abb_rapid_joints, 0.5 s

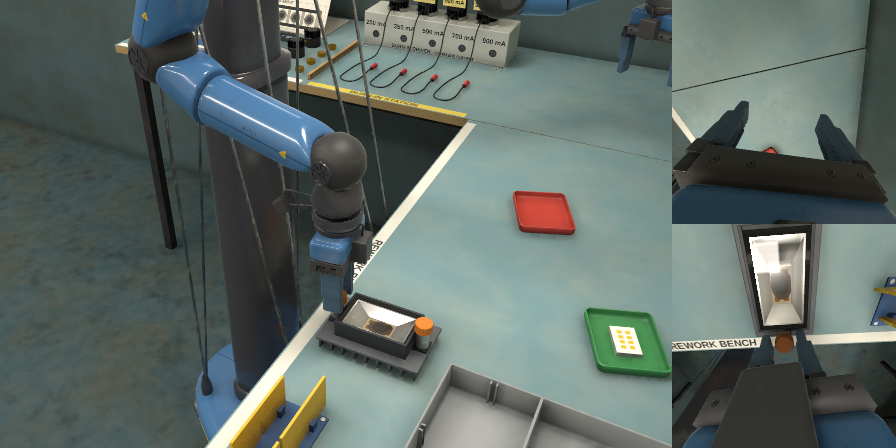R joints 3 -33 115 0 -82 -17, 225 -222 68, 0 0 -100, 24 -97 0, 34. L joints 42 23 83 1 -103 -148, 457 548 204, 4 2 -100, 96 -28 4, 94. Torso joints 831. Base. Camera 634 -848 712, -45 69 -57, 83 55 0
T_ROB_R: MoveAbsJ [2.9,-32.9,115.2,0.1,-82.1,-16.5], vmax, fine, tool0;
T_ROB_R: g_MoveTo 34.3;
T_ROB_L: MoveAbsJ [41.7,22.9,83.0,0.7,-103.1,-147.8], vmax, fine, tool0;
T_ROB_L: g_MoveTo 94.0;
Set_torso [831.0];
Set_base [0.0,0.0,0.0];

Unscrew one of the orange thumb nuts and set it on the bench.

T_ROB_R: MoveAbsJ [2.3,-32.8,115.2,-0.2,-82.2,46.3], vmax, fine, tool0;
Set_base [-0.1,0.1,0.0];
